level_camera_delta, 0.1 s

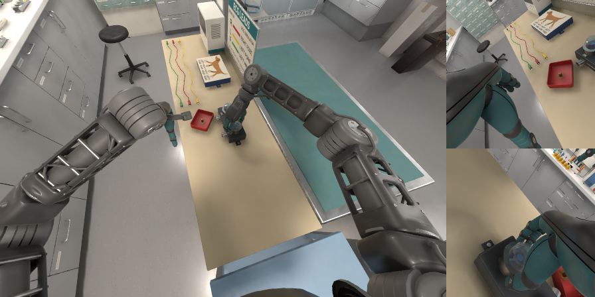R 55 557 407, -1 100 0, -72 -1 -70, 55, tips 15 11 124, 24 82 125, 6 81 125, -10 40 66. L -171 410 290, 0 100 0, 29 0 -96, 96, tips 15 12 123, 21 -106 124, 4 -106 125, -13 -107 122. Camera 623, 0 89 46, 100 0 0

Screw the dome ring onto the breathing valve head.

R501503500500493499484t500507500i500496500m500497500r500500499 L500500500
